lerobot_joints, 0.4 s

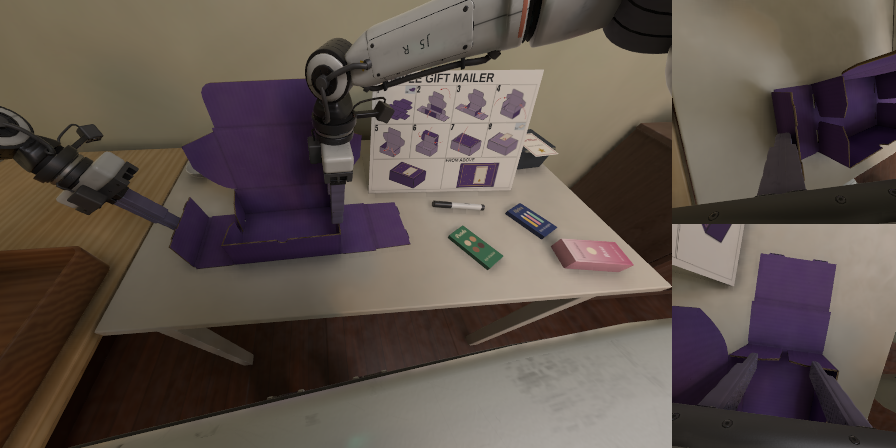R joints 118 15 -124 88 -60 68 -27, 487 -77 874, 1 -1 -100, -100 8 -1, 78. L joints 79 56 -78 78 -69 83 -164, 512 275 849, -3 -49 -87, -6 -87 49, 0. Torso joints 278. Base. Camera 142 -14 1240, 61 -12 -78, -19 -98 0
{"right_j1.pos": 118.2, "right_j2.pos": 15.2, "right_j3.pos": -124.3, "right_j4.pos": 88.1, "right_j5.pos": -60.4, "right_j6.pos": 67.6, "right_j7.pos": -26.9, "right_grip.pos": 61, "left_j1.pos": 78.6, "left_j2.pos": 56.3, "left_j3.pos": -77.7, "left_j4.pos": 77.8, "left_j5.pos": -68.6, "left_j6.pos": 83.3, "left_j7.pos": -164.5, "left_grip.pos": 0, "t1.pos": 277.9, "forward.pos": 0.0, "left.pos": 0.0, "turn_left.pos": 0.0}

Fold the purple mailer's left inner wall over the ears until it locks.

{"right_j1.pos": 117.0, "right_j2.pos": 15.2, "right_j3.pos": -124.7, "right_j4.pos": 87.4, "right_j5.pos": -60.4, "right_j6.pos": 67.5, "right_j7.pos": -27.7, "right_grip.pos": 62, "left_j1.pos": 79.2, "left_j2.pos": 53.7, "left_j3.pos": -83.7, "left_j4.pos": 81.6, "left_j5.pos": -75.8, "left_j6.pos": 78.6, "left_j7.pos": -158.9, "left_grip.pos": 0, "t1.pos": 275.6, "forward.pos": 0.0, "left.pos": 0.1, "turn_left.pos": 0.0}
